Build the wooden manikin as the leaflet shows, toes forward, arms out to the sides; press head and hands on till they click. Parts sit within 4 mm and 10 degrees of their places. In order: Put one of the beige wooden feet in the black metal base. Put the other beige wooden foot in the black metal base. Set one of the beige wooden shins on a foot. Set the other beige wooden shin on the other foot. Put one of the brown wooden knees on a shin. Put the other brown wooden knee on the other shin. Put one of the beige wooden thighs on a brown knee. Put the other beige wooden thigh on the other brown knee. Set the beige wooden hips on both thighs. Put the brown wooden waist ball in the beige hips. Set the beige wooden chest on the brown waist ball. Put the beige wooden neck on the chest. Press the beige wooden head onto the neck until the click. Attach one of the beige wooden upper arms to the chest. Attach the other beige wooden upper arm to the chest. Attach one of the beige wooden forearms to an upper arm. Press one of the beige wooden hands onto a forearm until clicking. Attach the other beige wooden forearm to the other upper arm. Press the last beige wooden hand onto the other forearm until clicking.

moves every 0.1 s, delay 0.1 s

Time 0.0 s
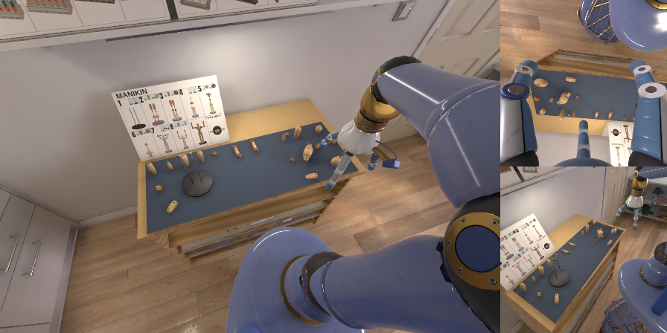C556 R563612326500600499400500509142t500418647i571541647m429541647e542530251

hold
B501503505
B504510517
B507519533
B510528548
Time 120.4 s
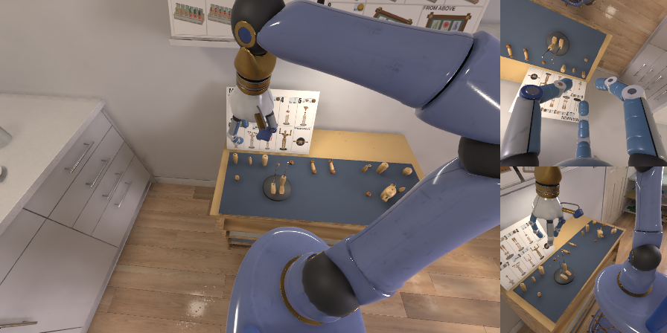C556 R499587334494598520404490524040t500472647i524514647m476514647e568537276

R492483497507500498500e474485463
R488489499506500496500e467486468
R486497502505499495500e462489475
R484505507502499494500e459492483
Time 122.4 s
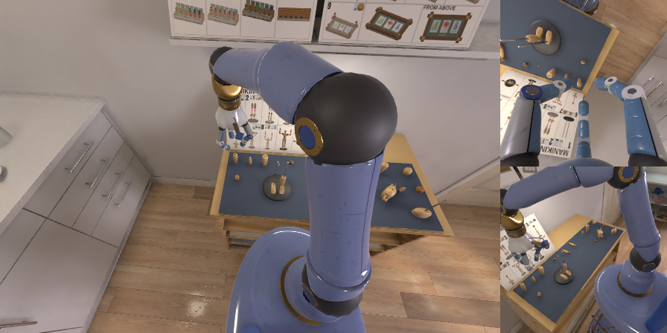C556 R487622357500600500402500522040t500472647i524514647m476514647e524537287

hold
R500499500
hold
R500503502
R499508505
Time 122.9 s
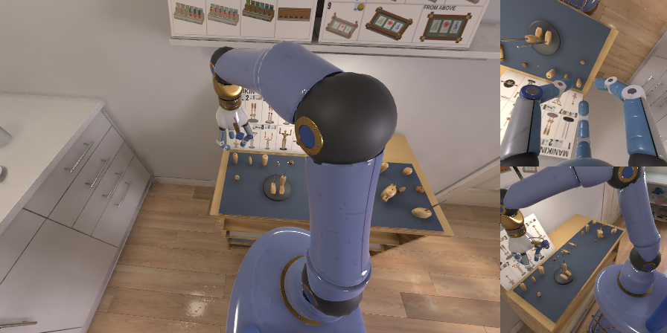C556 R487623357500600500402500522040t500472647i524514647m476514647e524537288

R498516511
R498524516
R497535523
R496544529
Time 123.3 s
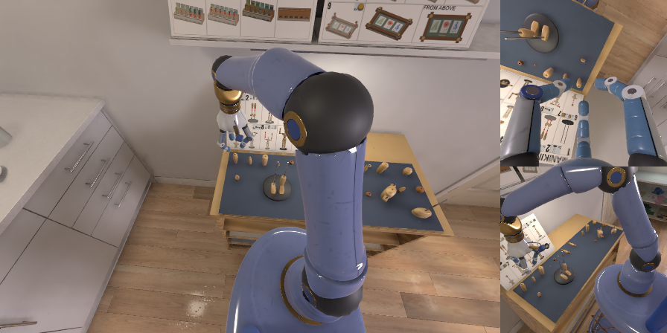C556 R486635365500600499402500522040t500472647i524514647m476514647e520542296

R496551534
R496554535
R495553535501500500500
R495551533
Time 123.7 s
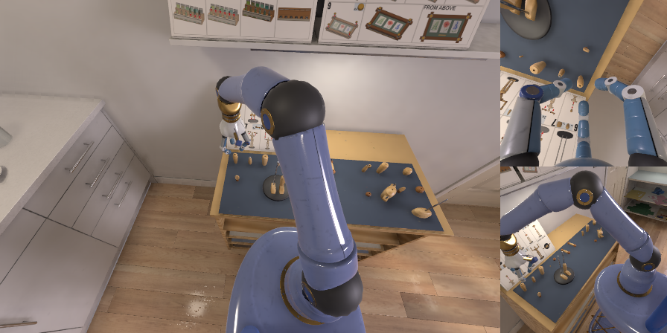C556 R484658380501600499402501522040t500472647i524514647m476514647e514556313

R496543528
R498534522
R499523515
R499515510
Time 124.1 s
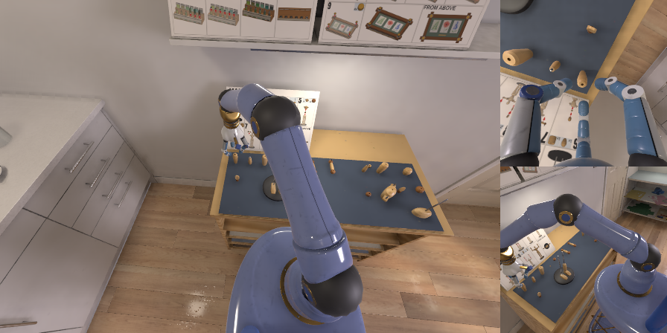C556 R483671388501600499402501522040t500472647i524514647m476514647e512569322

R499507505
hold
hold
hold
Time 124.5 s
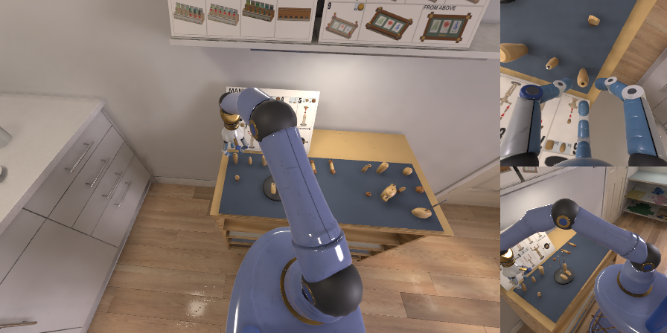C556 R483672389501600500402501522040t500472647i524514647m476514647e511571323

hold
R500502500
R501505500
R501513500
R501519500
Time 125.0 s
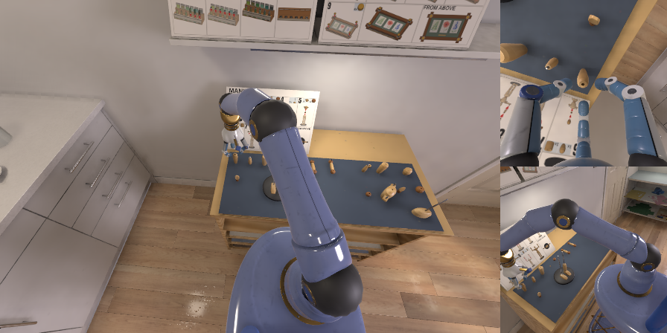C556 R483674389501600500402501522040t500472647i524514647m476514647e511572324

R500521501
R500520500
R500514500
R500507500
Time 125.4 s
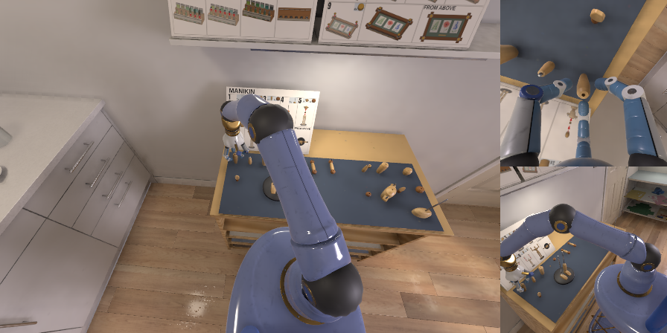C556 R483683389501600500402501522040t500472647i524514647m476514647e510577326

R500502500
hold
hold
hold
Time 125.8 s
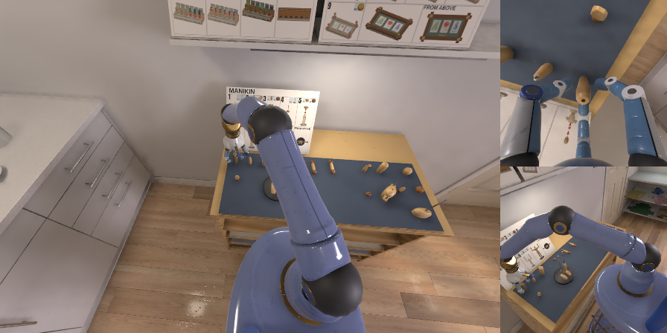C556 R483684389501600500402501522040t500472647i524514647m476514647e510577326

Rt500505500i495497500m505497500
hold
Rt500505500i495497500
Rt500505500i495497500m505497500
Rt500505500i495497500m505497500
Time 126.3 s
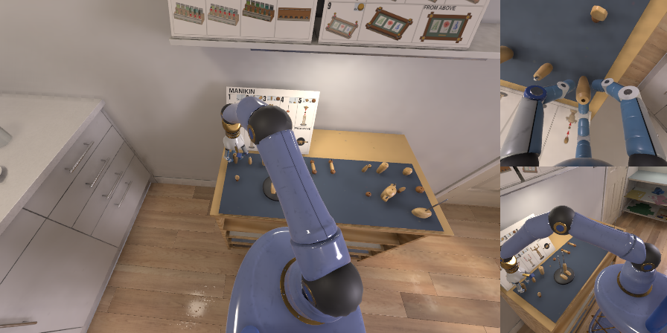C556 R483684389501600500402501522029t500478647i519511647m481511647e510577326

Rt500505500i495497500m505497500
Rt500505500i495497500m505497500
Rt500503500i499499500m503498500
R500499500t500503498i495497497m505497497
R500498500t500505497i492495495m508495495
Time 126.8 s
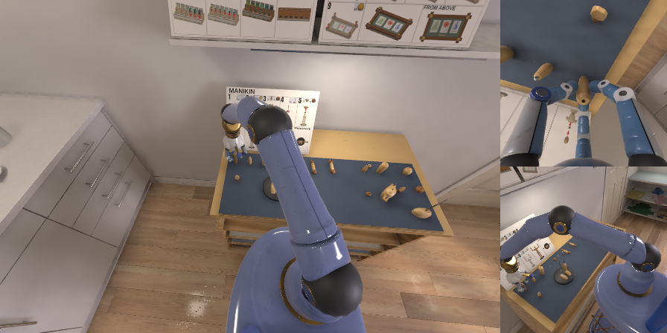C556 R483684389501600500402501522021t500482647i516509648m484509648e510577326

R500495500
R500491500i493496497
R501487499i493497497m507497497
R502483498
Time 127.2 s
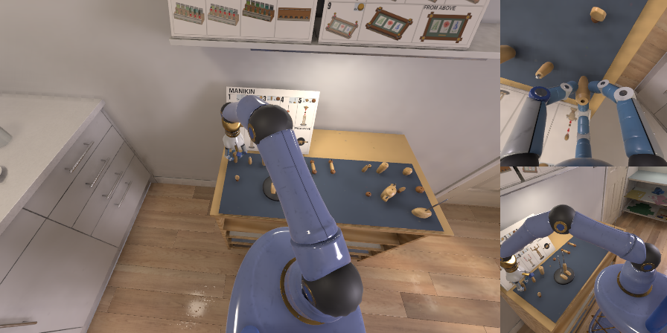C556 R483681389501600500402501522019t500482647i515508647m485508646e511575325

R505478496500502499500
R509474493500505499500
R514471488499509500500
R520468483499512500500
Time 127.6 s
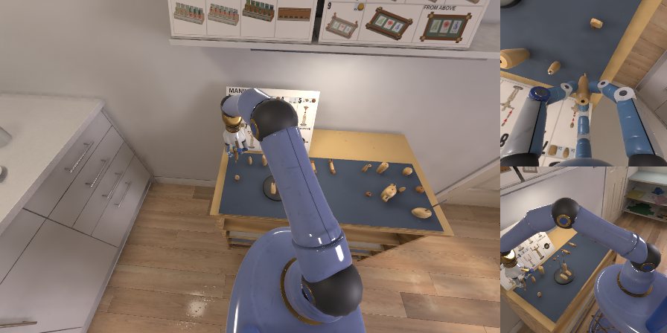C556 R487670386501600500404501529019t500482646i515508647m485509647e513566321

R526465479499515500500
R531463474500518500500
R535462471499520499500
R537461470499521499500
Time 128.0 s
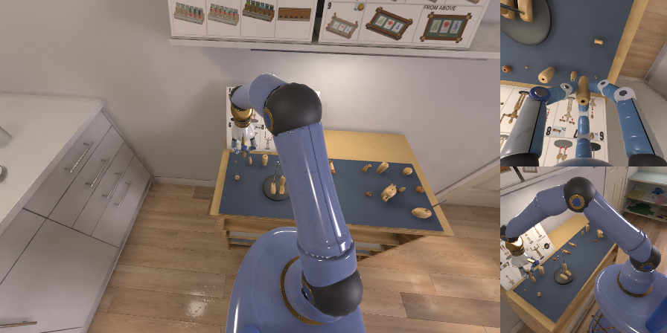C556 R497656377501600500413500549019t500482646i515508647m485509647e520550308

R537461470499522500500
R537461469499522500500
R536463470499521499500
R533466473498519499500
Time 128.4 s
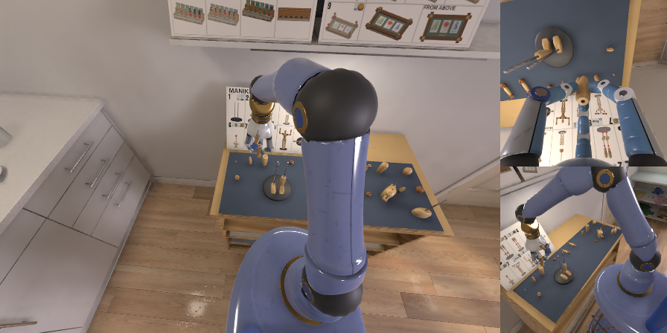C556 R513640364500600501433500574019t500482646i515508647m485509647e528538291

R528471478498516499500
R522477482499513499500
R516483487499509500500
R510489492499506500500
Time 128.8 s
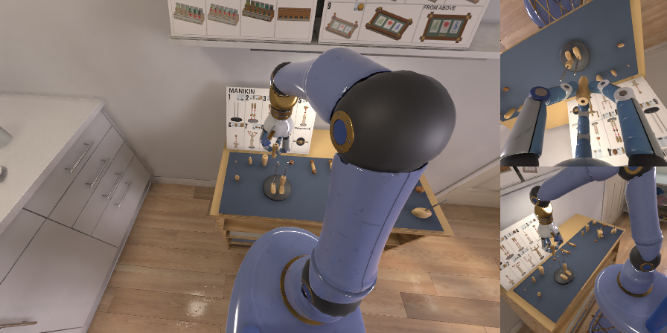C556 R524628355501600500451500587019t500482646i515508647m485509647e533533280

R506494496
hold
Rt500506498m506495497
hold
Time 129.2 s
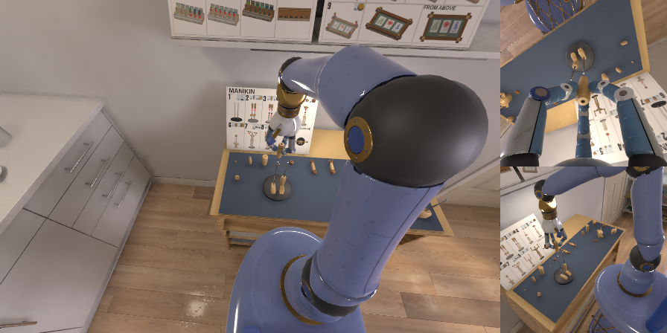C556 R526626353500600499454501589019t500482646i515508647m485509647e534533279

hold
hold
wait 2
R500502500
R500504500500501499500
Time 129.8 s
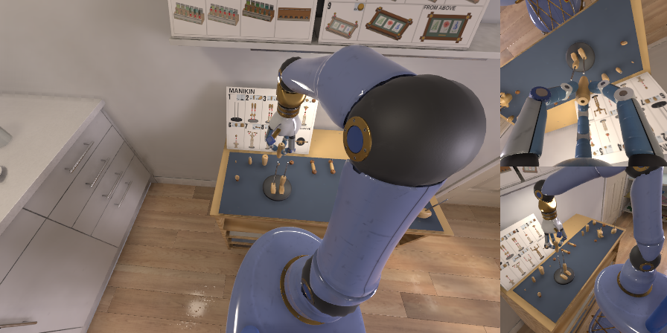C556 R526626353501600499454501589019t500482647i515509647m485508647e534533279

R500508500501501498500
R499511499
R499511499501500499500
R500511500501500498500
